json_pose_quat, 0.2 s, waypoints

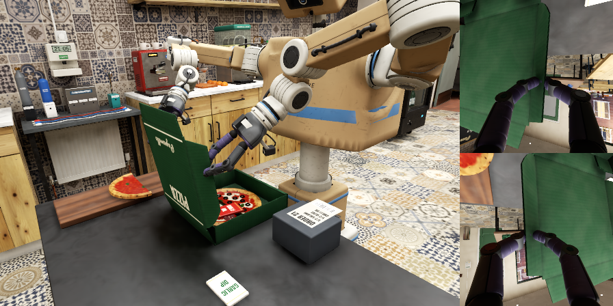R 490 -178 221, 70 36 -62, -34 93 15, 1, tips 0 -16 145, 0 2 145. L 487 92 220, 71 -34 -62, 31 94 -16, 0, tips 0 14 145, 0 -3 146. Base. Camera 784 592 465, -55 -76 -35, -80 60 -4
{"right": {"position": [0.490, -0.178, 0.221], "rotation": [0.411, -0.127, 0.892, 0.143], "gripper": 0.001, "thumb": [0.000, -0.016, 0.145], "index": [0.000, 0.002, 0.145]}, "left": {"position": [0.487, 0.092, 0.220], "rotation": [0.414, 0.107, 0.893, -0.138], "gripper": 0.000, "thumb": [0.000, 0.014, 0.145], "index": [0.000, -0.003, 0.146]}, "base": [0.000, 0.000, 0.000]}

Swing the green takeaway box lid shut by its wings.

{"right": {"position": [0.478, -0.174, 0.215], "rotation": [0.416, -0.058, 0.899, 0.126], "gripper": 0.000, "thumb": [0.000, 0.004, 0.135], "index": [0.000, -0.026, 0.125]}, "left": {"position": [0.482, 0.090, 0.217], "rotation": [0.420, 0.064, 0.896, -0.128], "thumb": [0.000, -0.008, 0.134], "index": [0.000, 0.028, 0.126]}}
